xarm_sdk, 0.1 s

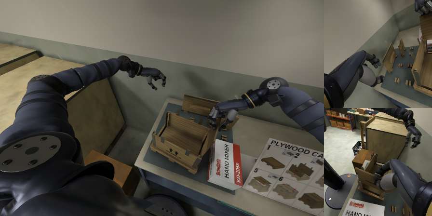R 463 -24 317, -47 -1 -88, -5 100 2, 3, tips 15 37 125, 23 55 126, 6 55 125, -10 43 56, -22 42 51. L 599 328 298, 13 -36 -92, -71 62 -34, 32, tips 14 -23 124, 23 -70 125, 7 -70 125, -10 -40 66, -21 -40 59. Base. Camera 119 39 734, 58 33 -74, 49 -87 0
right.set_servo_cartesian([463.4, -23.6, 317.3, 178.8, -28.0, -176.6])
right.set_gripper_position(28)
right.move_thumb(15.2, 37.1, 124.6)
right.move_index(23.4, 55.2, 125.7)
right.move_middle(6.5, 55.1, 124.9)
right.move_ring(-10.1, 43.3, 55.8)
right.move_little(-21.8, 41.7, 51.1)
left.set_servo_cartesian([598.9, 328.0, 297.7, -159.9, -10.0, -135.0])
left.set_gripper_position(280)
left.move_thumb(14.4, -23.4, 124.4)
left.move_index(23.4, -70.0, 125.2)
left.move_middle(6.7, -69.9, 125.4)
left.move_ring(-9.7, -40.4, 66.0)
left.move_little(-21.0, -39.6, 59.1)
base.move(0.0, 0.0, 0.0)

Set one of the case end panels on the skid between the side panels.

right.set_servo_cartesian([457.9, -23.2, 310.5, 178.8, -26.7, -176.7])
right.set_gripper_position(0)
right.move_thumb(16.3, 49.6, 120.7)
right.move_index(22.6, 49.6, 123.6)
right.move_middle(6.2, 49.8, 122.4)
right.move_ring(-10.0, 43.0, 55.6)
right.move_little(-21.3, 41.3, 51.4)
left.set_servo_cartesian([598.7, 327.7, 297.9, -159.8, -10.0, -135.0])
left.set_gripper_position(281)
left.move_thumb(14.5, -23.2, 124.4)
left.move_index(23.3, -70.0, 125.2)
left.move_middle(6.7, -70.0, 125.4)
left.move_ring(-9.7, -40.4, 66.3)
left.move_little(-20.8, -39.6, 59.1)
